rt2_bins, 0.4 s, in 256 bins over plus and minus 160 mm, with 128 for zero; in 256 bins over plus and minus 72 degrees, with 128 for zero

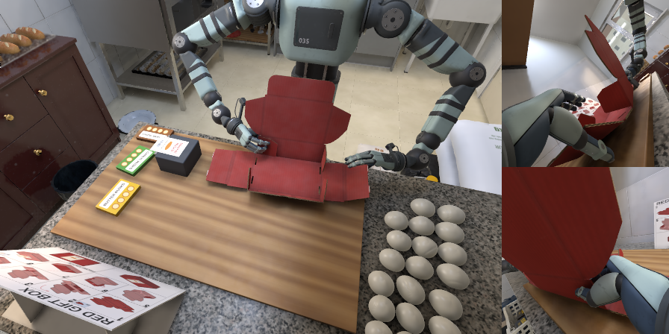R 385 -90 839, -17 90 -39, 94 27 20, 2, tips 9 32 103, 19 47 104, 1 48 103, -11 47 101. L 394 207 823, 26 -77 -58, -34 49 -81, 81, tips 12 12 103, 18 -89 104, 3 -90 105, -11 -90 102. Base. Camera 1075 94 1514, -63 -22 -75, -31 95 -2

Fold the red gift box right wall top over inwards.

0 125 128 103 129 124 130 255 128 128 128 128 123 125 128 127 127 128 128 128 133 119 133 133 131 127 0 129 127 128 128 128 128 128 128 128 128 128 128 128 128 128
